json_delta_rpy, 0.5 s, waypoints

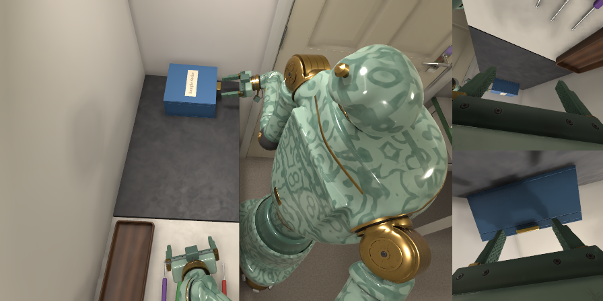R 191 -553 94, 93 -23 -28, 24 97 2, 85. L 446 87 157, 1 -67 -75, 100 1 1, 110. Base. Camera 449 251 1007, -18 -47 -87, -97 22 8

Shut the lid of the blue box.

{"right": {"position": {"x": -19.2, "y": 16.5, "z": 32.8}, "rotation": {"roll": 0.0, "pitch": 0.2, "yaw": 0.2}}, "left": {"position": {"x": -0.1, "y": 0.0, "z": -0.1}}, "base": {"forward": 0.0, "left": -0.2, "turn_left": 0.0}}
